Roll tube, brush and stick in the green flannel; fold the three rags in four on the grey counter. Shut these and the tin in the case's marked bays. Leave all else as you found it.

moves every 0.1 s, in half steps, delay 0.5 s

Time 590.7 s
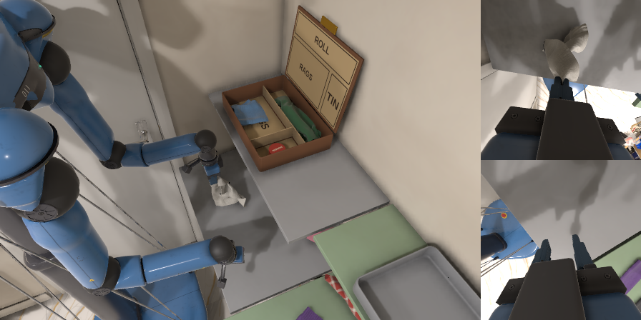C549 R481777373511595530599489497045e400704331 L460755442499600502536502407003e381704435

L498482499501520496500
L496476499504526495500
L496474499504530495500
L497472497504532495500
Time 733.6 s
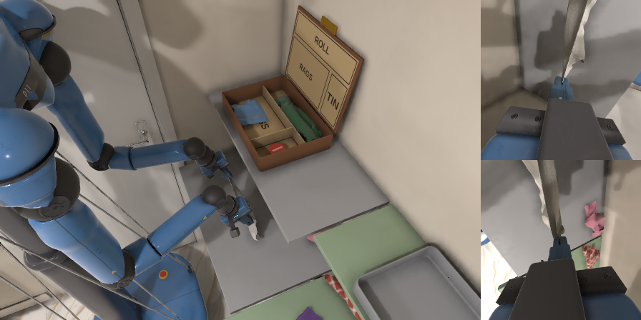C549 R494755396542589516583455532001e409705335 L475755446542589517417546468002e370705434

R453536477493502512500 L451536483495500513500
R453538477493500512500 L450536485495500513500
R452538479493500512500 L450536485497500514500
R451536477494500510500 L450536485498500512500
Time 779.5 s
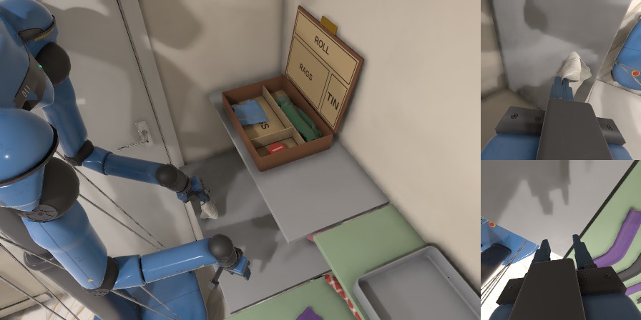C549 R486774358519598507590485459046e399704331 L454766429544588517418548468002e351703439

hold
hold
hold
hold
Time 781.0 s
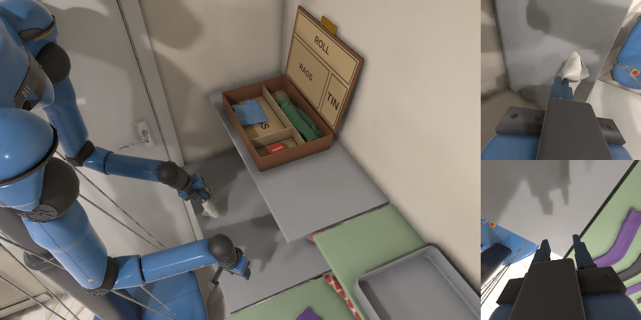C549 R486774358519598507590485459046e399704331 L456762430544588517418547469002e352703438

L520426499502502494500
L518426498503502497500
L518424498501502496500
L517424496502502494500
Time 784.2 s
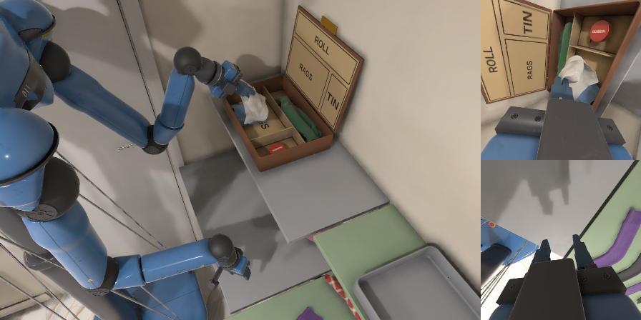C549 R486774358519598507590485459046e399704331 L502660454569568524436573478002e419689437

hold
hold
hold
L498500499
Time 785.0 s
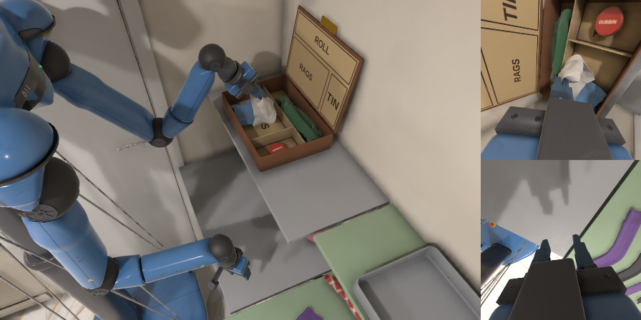C549 R486774358519598507590485459046e399704331 L510668461560577523429564472002e425686441

hold
hold
hold
L497484497502502494500
L494466493504504489500
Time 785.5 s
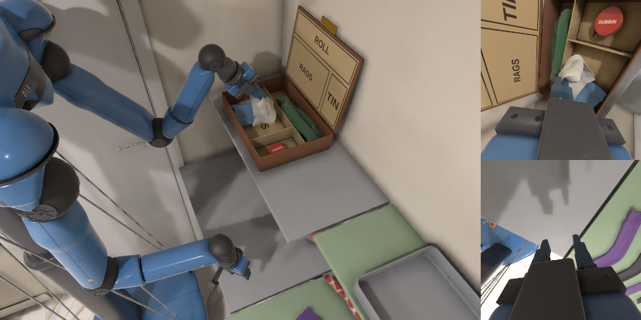C549 R486774358519598507590485459046e399704331 L510669461560577523429564472002e424686441

L487454484507506483500
L482450476508508479500
L476458469509508478500
L470470461506510479500
L465482446503512486500
L458490430503514493500
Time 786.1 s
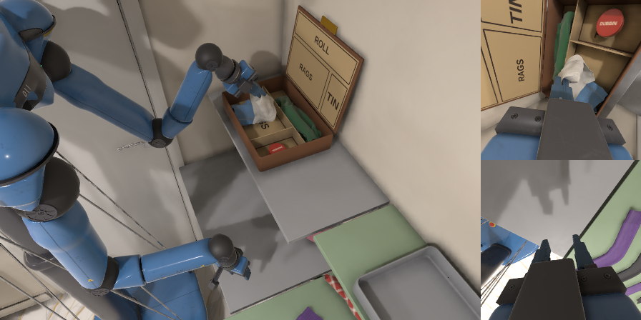C549 R486774359519598507590485459046e399704331 L509665460563574524431568474002e424686441

L453496422502516494500
L449500422500516496500
L447508432500510500500
L446522445500506504500
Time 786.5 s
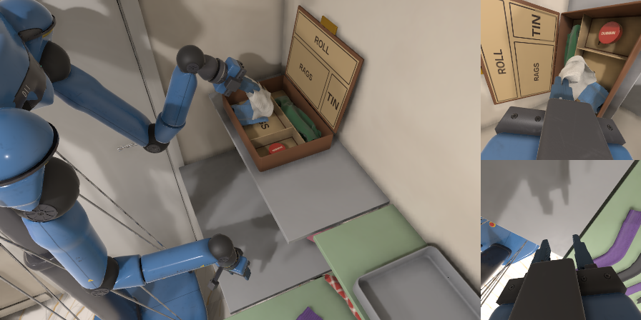C549 R486774358519598507590485459046e399704331 L504656453576561523442579482002e419689437

L446546456499504508500
L449566461498502510500
L454576469498502512500
L462580477498502512500
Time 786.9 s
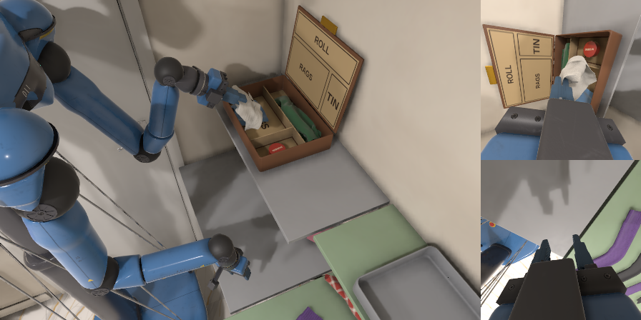C549 R486774358519598507590485459046e399704331 L494655437581557515444582490002e412694431

L470580488498496512500
L475580499497492514500
L477582508496492516500
L480584514496492516500
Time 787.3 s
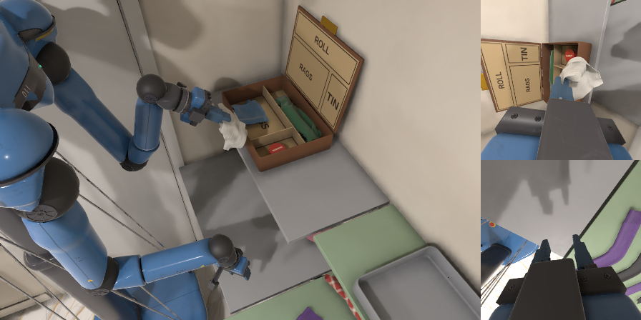C549 R486774358519598507590485459046e399704331 L482664426578561512440579491002e400699427

L478586519497490514500
L476586523497490514500
L476586523496490516500
L476586523496492516500
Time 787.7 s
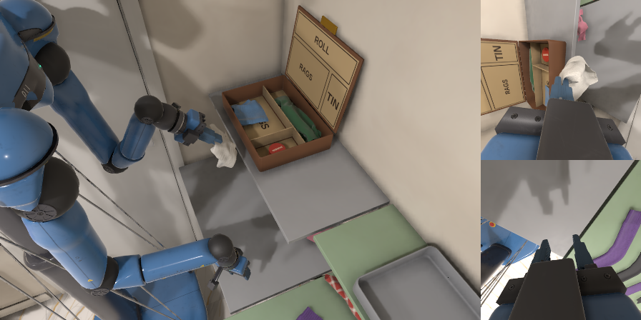C549 R486774358519598507590485459046e399704331 L475682424572568513433573488002e384704430

L476586523497492514500
L477584521498492512500
L476582518499494508500
L474580518498496506500
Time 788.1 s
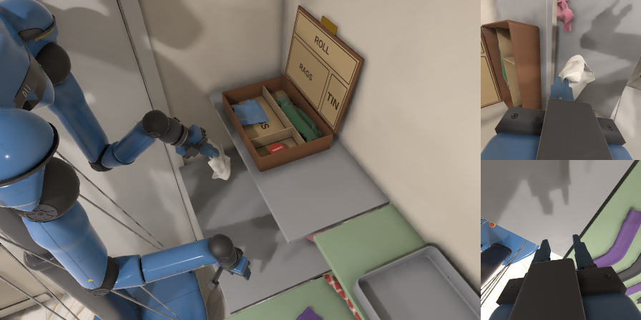C549 R486774358519598507590485459046e399704331 L470701427563576516426565481002e371705434

L473578520499496504500
L472578521499496504500
L472578521499498504500
L473578520499498504500
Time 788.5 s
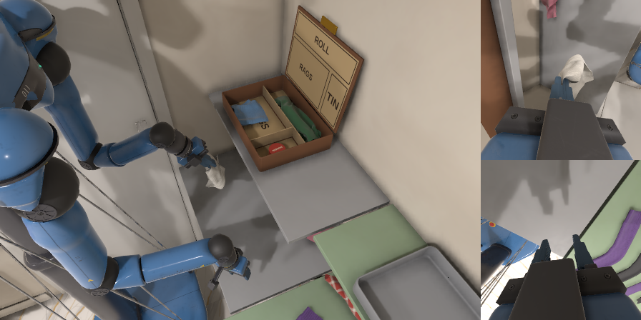C549 R486774358519598507590485459046e399704331 L465720432553583517421556475002e362705436

L476570518499498504500
L478560517499498504500
L482544512499498502500
L488530508
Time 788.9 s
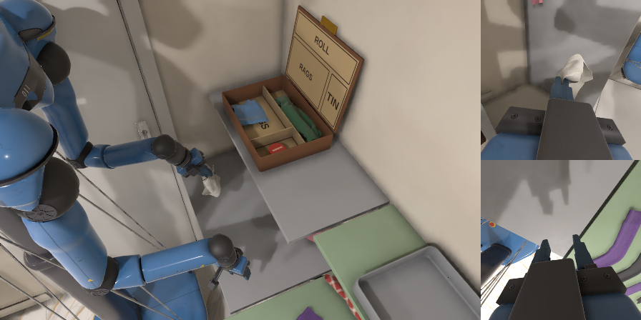C549 R486774358519598507590485459046e399704331 L459738437550585518420553472002e352703437

L494514504
L497504501
hold
hold
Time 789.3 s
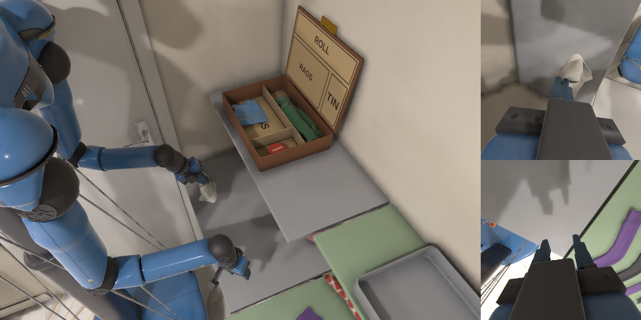C549 R486774358519598507590485459046e399704331 L454754441547586518419550470002e346702436

hold
L504510501499498502500
L509522504
L511532504
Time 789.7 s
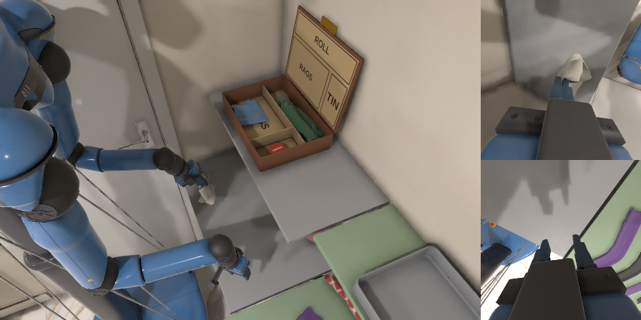C549 R486774358519598507590485459046e399704331 L452758442547586518419550469002e345702435

L512536502
L508536497
L504532489501500498500
L506530479
L508528469501500496500
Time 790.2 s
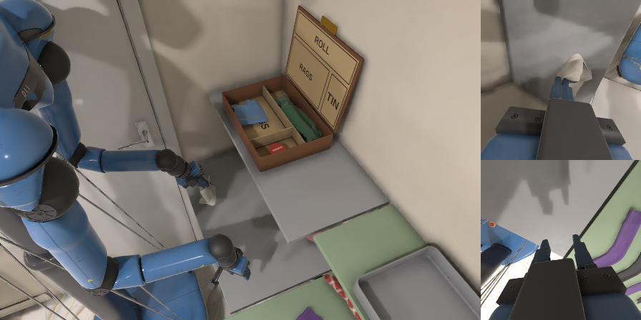C549 R486774358519598507590485459046e399704331 L454761443546587518419550468002e347702435

L509526461
L508524456501500498500
L510524459501500498500
L506524462501500498500
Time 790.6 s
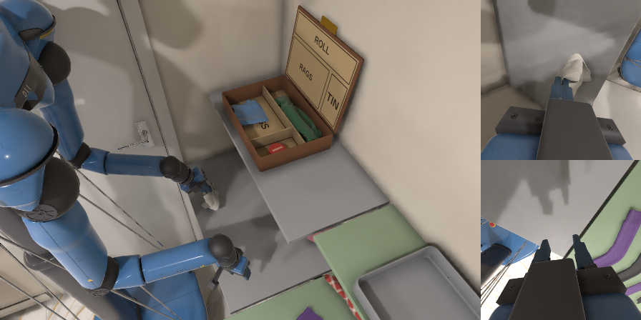C549 R486774358519598507590485459046e399704331 L455769441547586518420550469002e349703435

L504522463501500496500
L501522464
L499522463499500497500
L497520463500500496500
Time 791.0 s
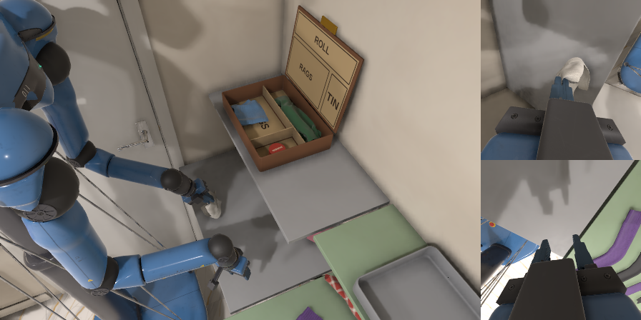C549 R486774358519598507590485459046e399704331 L457775433549585520421552469002e353703438

L496518466
L496516471501500498500
L498510478501500498500
L498506484
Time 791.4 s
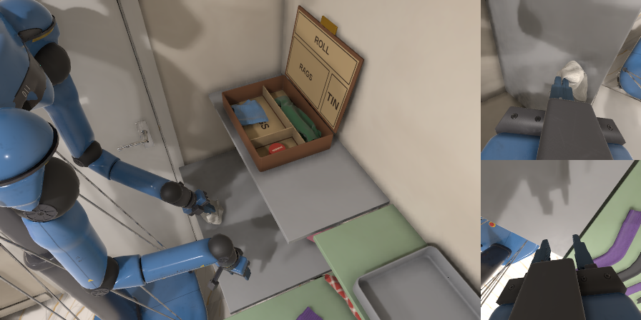C549 R486774358519598507590485459046e399704331 L458781424550584521422554470002e357704438

L499504491
hold
hold
hold
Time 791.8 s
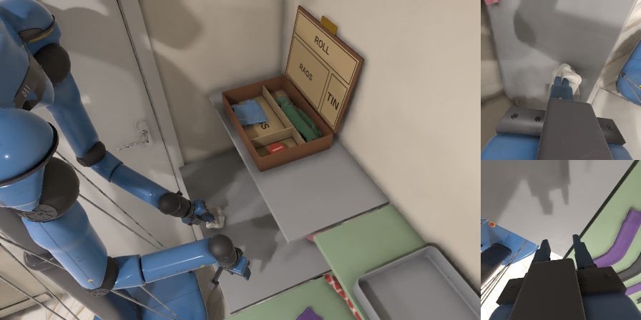C549 R486774358519598507590485459046e399704331 L457784417553582521423557470002e361704438

R497496503504496501500 L501482503495494502500
R495492507509490504503 L502462507489488506500
R494488510513484505500 L503446510486480509500
R491484512517480507500 L505434510483476511500
R491484512517478507500 L507434509480474512500
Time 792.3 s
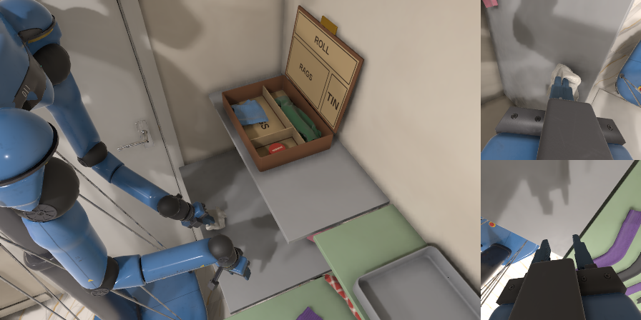C549 R486774358519598507590485459046e399704331 L457785416553582521423557470002e362704438

R491486512517478507500 L505442508480474514500
R490486513517480507500 L503452508481472510500
R493486512516484504500 L500462506484468507500
R493486512516486504500 L498466506488466504500
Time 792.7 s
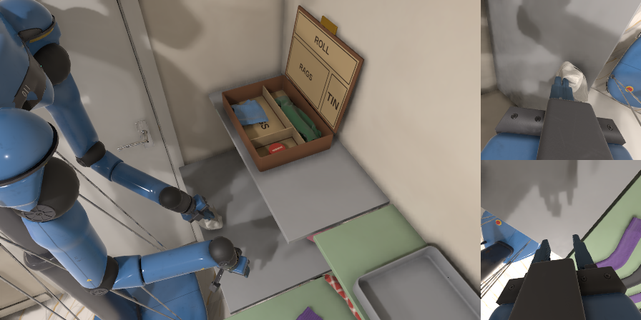C549 R485772360515597516594491467046e399704332 L458776417546587519425550457002e360704438

R491486512514488503504 L500468506489466502500
R493486512514490503500 L500470506489466502500
R493486512514490503500 L498472506489466502500
R494488510514490503500 L499474504489464502500
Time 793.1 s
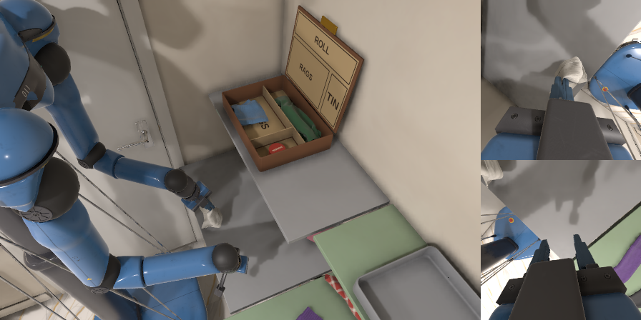C549 R483769363507595531598499482049e400704333 L459764419536592514433536435002e362705437

R494488510514490503506 L499476504489464502500
R496488511514490503500 L499476504489466502500
R494486510514490503500 L499478504489466502500
R494486510514490501500 L499480504489466500500
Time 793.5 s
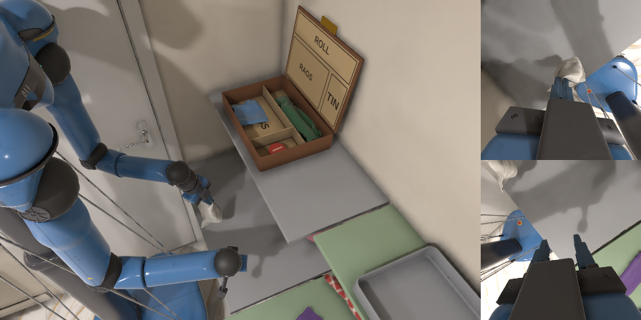C549 R482766366502591541600502490049e401705333 L458757420530594514452528417002e364705436

R493488512514488501500 L499482504489466500500
R493486512514488503500 L499482504489464502500
R494486510514490503503 L499484502489464502500
R494488510514490503500 L499486502489466502500
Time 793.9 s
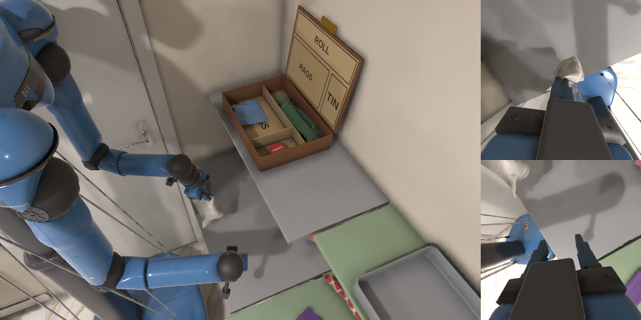C549 R481764368496586551600505499055e403705334 L458752421525596513476519405002e366705435

R494488510514490503504 L497488501489466502500
R494486510514490503500 L497488501489466502500
R493486512514490501500 L497490501489466502500
R493486512514492501500 L499492502491464501500
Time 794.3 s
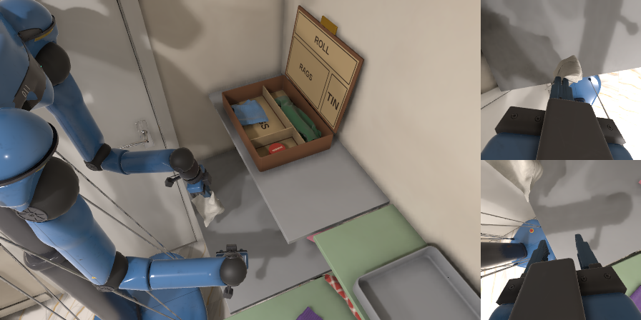C549 R479760370490580559599506508055e405705334 L458747422521597511502511401002e369705434

R494488510512494502500 L499492504494464500500
R494488510510494502500 L499492504496464500500
R493488512510496502503 L497492501496464500500
R493488512510496502500 L497494501494464500500
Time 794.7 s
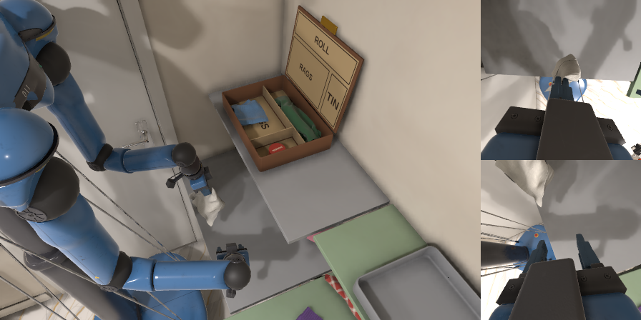C549 R478758373484573566598507516059e407705334 L457745422517598507528502404002e371705434

R494488510510496502500 L497494501494464500500
R494488510511496500500 L499494504496464500500
R494488510513498501500 L499494504496464499500
R493488512512498502500 L497494501496464499500
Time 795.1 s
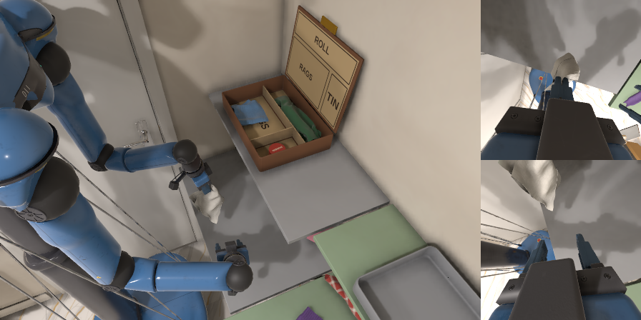C549 R476755375480567572597507522059e409705334 L457743423515599507553498415002e372705434

R493488512510496502500 L497494501496464500500
R493488512510496502500 L499494502494464500500
R495488513510496502500 L499496502494464500500
R496488511511496500500 L497496501496464500500
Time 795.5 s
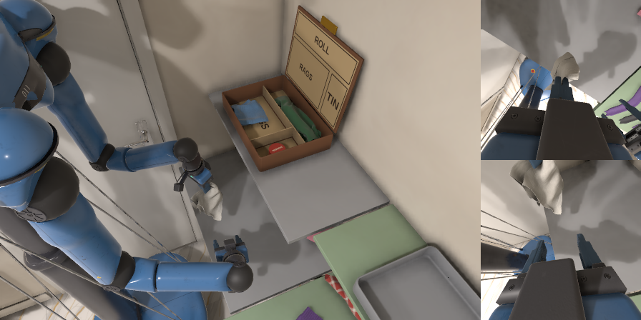C549 R475752378477560576597505525062e409705334 L457742423513599507574495433002e373705434

R494488510511496500500 L497496501496464500500
R491488512510496502500 L499494502494464500500
R493488512510496502500 L499496502494464498500
R493488512510496502500 L497496501496464499500
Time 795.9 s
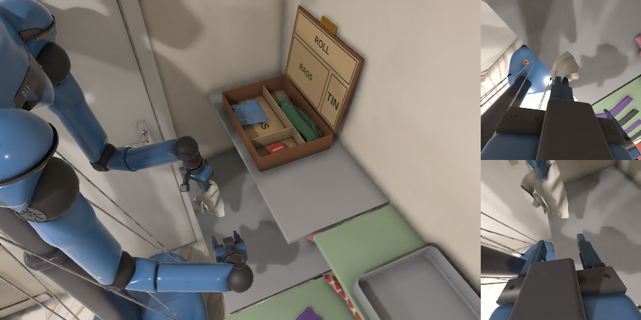C549 R473750381474554580596505527062e410705334 L456741424512599506590492457002e373705433

R493488512510496502503 L497498501496464500500
R493490512511498500500 L498498499496464500500
R493490512511498500500 L498498499496466500500
R494490510510496502500 L498498499496468500500
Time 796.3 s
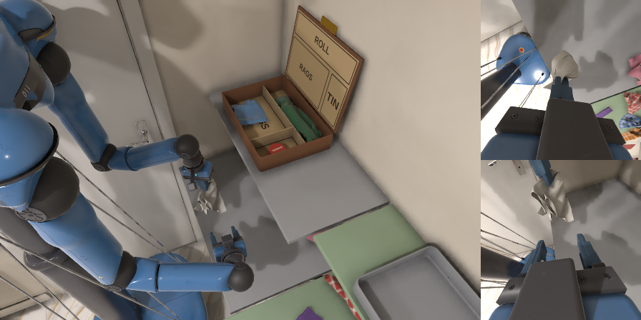C549 R472747383471547583595503531062e410705334 L456740424510599505598491484002e374705433

R496490509508496501500 L497498501496472500500
R497492507506498500500 L497500501496478499500
R496496505504498501500 L498500499498486499500
R497498503 L500500500500494500500
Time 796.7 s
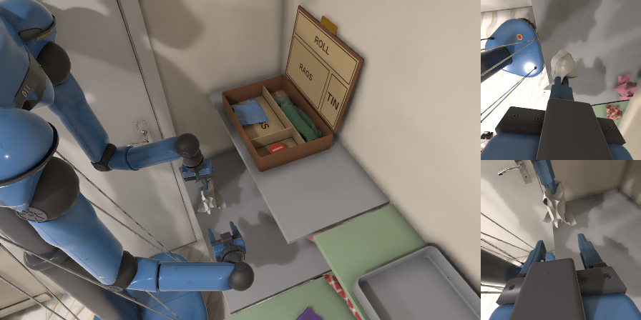C549 R471745386469540586594501533065e411705334 L456740424509599505599491512002e375705433

L500498500500498500500
hold
hold
hold
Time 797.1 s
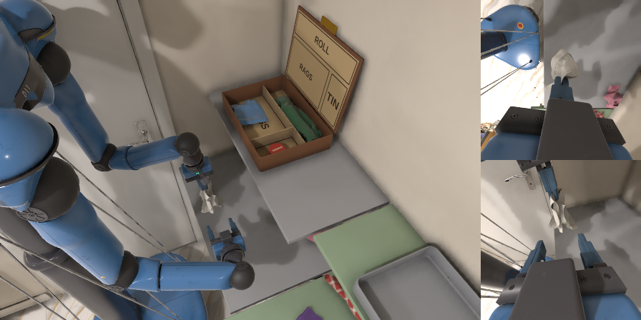C549 R470743388467535588593500535065e411705334 L455740424509600503595491531002e375705433

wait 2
R503506493496502499497 L504486501502500494500
R508514484490506498495 L508470501502500490500
R512520479482508497500 L513454501503502486500
R514524475477508498500 L515444499507502483500
R515526473475508497500 L517440500507502481500
